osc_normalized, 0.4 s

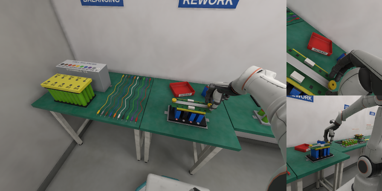R 551 -108 148, 0 -1 -100, 100 -1 0, 37, tips 21 37 177, 34 95 178, 9 96 178, -14 57 94, -31 55 85. Base. Camera 22 174 626, 72 16 -67, 22 -98 0

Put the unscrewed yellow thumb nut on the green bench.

[0.007, -0.009, -0.007, 0.000, 0.000, 0.000, 0.45, 0.000, 0.000, 0.000, 0.000, 0.000, 0.000, 0.000, 0.002, 0.001, 0.000, 0.000, 0.000, 0.000, 0.000, 0.000, 0.000, 0.000, 0.000]
